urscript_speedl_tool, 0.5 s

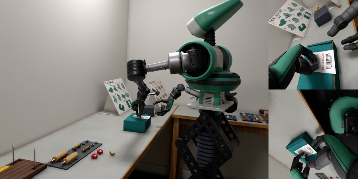R 168 359 1717, -96 27 -3, 27 96 0, 50, tips 15 15 124, 24 79 125, 6 79 125, -10 40 66, -21 39 60. L 55 407 1695, -1 100 2, 29 2 -96, 8, tips 17 -35 124, 24 -58 125, 6 -59 125, -10 -40 66, -21 -39 60. Base. Camera 1292, 1 14 99, 100 -5 0

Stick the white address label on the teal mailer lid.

speedl(in_tool([0.000, 0.000, 0.000, 0.00, 0.00, 0.00]), a=5) # right
rq_move(123) # right
set_thumb([0.000, 0.000, 0.000]) # right
set_index([0.000, 0.000, 0.000]) # right
set_middle([0.000, 0.000, 0.000]) # right
set_ring([0.000, 0.000, 0.000]) # right
set_little([0.000, 0.000, 0.000]) # right
speedl(in_tool([-0.010, -0.003, -0.002, 0.00, 0.00, 0.00]), a=5) # left
rq_move(232) # left
set_thumb([-0.002, -0.001, 0.000]) # left
set_index([0.000, 0.000, 0.000]) # left
set_middle([0.000, 0.000, 0.000]) # left
set_ring([0.000, 0.000, 0.000]) # left
set_little([0.000, 0.000, 0.000]) # left
set_base([0.000, 0.000, 0.000])
